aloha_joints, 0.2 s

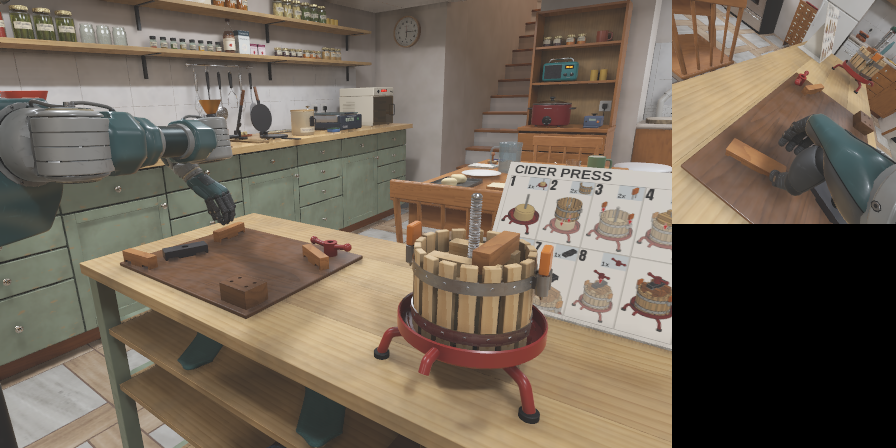R joints 86 5 -99 58 67 -110 156, 637 -52 81, 18 -4 -98, -20 -98 0, 38, tips 14 20 125, 21 74 126, 4 73 126, -13 74 122, -27 76 109. Torso joints 633. Base. Camera -463 -725 414, 92 27 -28, 28 -96 -3
[1.504, 0.094, -1.733, 1.013, 1.174, -1.911, 2.721, 0.40, 0.014, 0.020, 0.125, 0.021, 0.074, 0.126, 0.004, 0.073, 0.126, -0.013, 0.074, 0.122, -0.027, 0.076, 0.109, 0.633, 0.000, 0.000, 0.000]

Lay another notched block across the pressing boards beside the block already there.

[1.494, 0.086, -1.736, 1.002, 1.168, -1.904, 2.722, 0.40, 0.015, 0.020, 0.125, 0.021, 0.074, 0.126, 0.004, 0.073, 0.126, -0.013, 0.074, 0.122, -0.027, 0.076, 0.109, 0.633, 0.000, 0.000, 0.000]
